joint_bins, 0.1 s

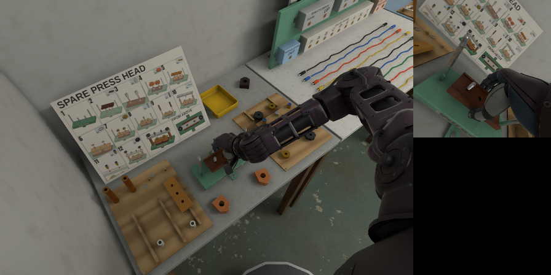R joints 11 68 -50 114 5 -62 96, 402 -339 51, 9 -2 -100, 86 -50 9, 47, tips 12 7 105, 17 66 105, 3 66 105, -11 67 102, -23 62 92. Torso joints 761. Base. Camera 248 50 741, 27 -51 -81, -92 -39 -6

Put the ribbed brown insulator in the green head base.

127 125 127 124 125 130 129 103 128 128 128 128 128 128 128 128 128 128 128 128 128 128 128 128 128 128 128
